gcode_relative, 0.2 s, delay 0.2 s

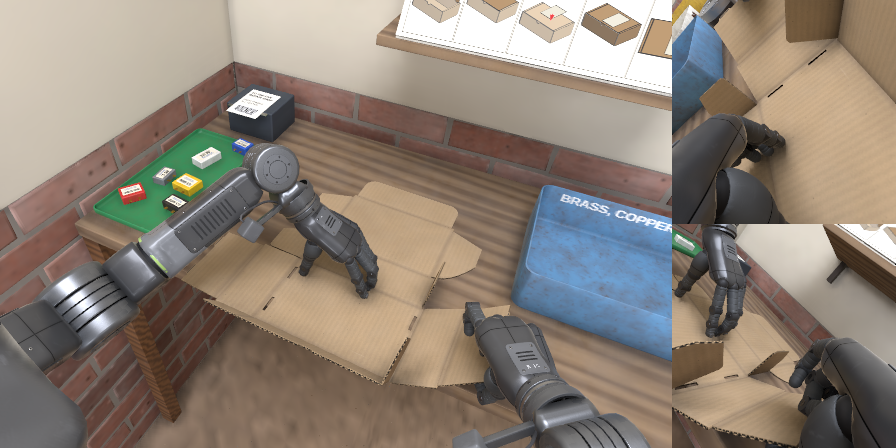R 515 -230 75, 41 23 -88, 76 44 47, 29, tips 16 16 107, 16 77 108, 6 43 74, -10 41 66, -21 39 59. L 611 1 15, 6 -2 -100, 0 100 -2, 95, tips 15 8 124, 21 -102 125, 4 -102 125, -13 -102 122, -27 -100 105. Base. Camera 124 -168 614, 69 24 -68, 37 -93 4

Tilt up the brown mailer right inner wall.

T1 G91 G1 X4.3 Y30.3 Z17.1 A0.0 B0.0 C0.0 S28.7
T2 G91 G1 X0.0 Y0.0 Z0.0 A0.0 B0.0 C0.0 S80.2
